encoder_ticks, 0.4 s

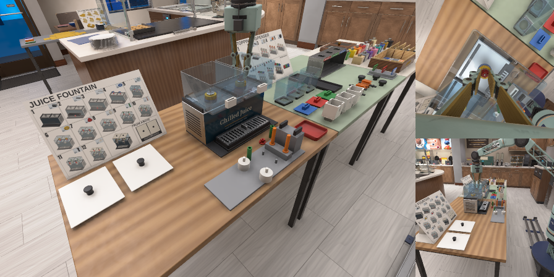R joints 36 47 64 0 69 52, 804 -571 231, 0 0 -100, -100 -3 0, 24. Torso joints 23. Base. Camera 518 269 558, 39 -69 -61, -89 -45 -6
2462,2587,2775,2049,2833,2639,24,23,0,0,2048

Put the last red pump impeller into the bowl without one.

2460,2558,2781,2048,2854,2591,27,23,0,0,2048
